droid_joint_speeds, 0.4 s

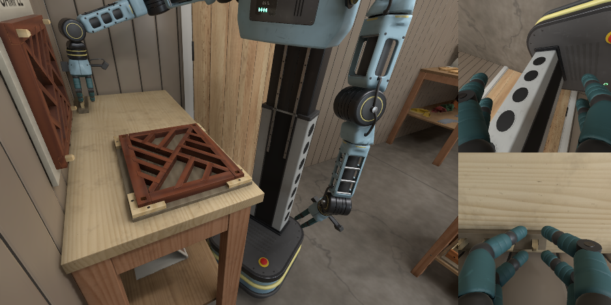R joints 41 76 -60 67 86 -67 -79, 427 -585 925, 5 -2 -100, 38 93 0, 17, tips 19 -17 131, 19 16 131, -19 16 131, -19 -16 131. L joints 4 9 -41 7 -108 47 -48, 26 232 562, -51 -32 -80, 84 -37 -39, 112, tips 19 66 131, 19 -66 131, -19 -66 131, -19 66 131. Torso joints 822. Base. Camera 766 324 1220, -70 -49 -52, -61 79 6

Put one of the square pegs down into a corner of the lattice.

[0.07, -0.05, -0.15, -0.08, 0.04, 0.09, -0.03, 0.93, 0.000, 0.014, -0.002, 0.000, -0.011, 0.000, 0.000, -0.010, 0.001, 0.000, 0.010, 0.001, -0.01, 0.01, 0.00, 0.02, 0.00, 0.00, 0.01, 0.00, 0.000, 0.000, 0.000, 0.000, 0.000, 0.000, 0.000, 0.000, 0.000, 0.000, 0.000, 0.000, 0.000, 0.000, 0.000, 0.000]
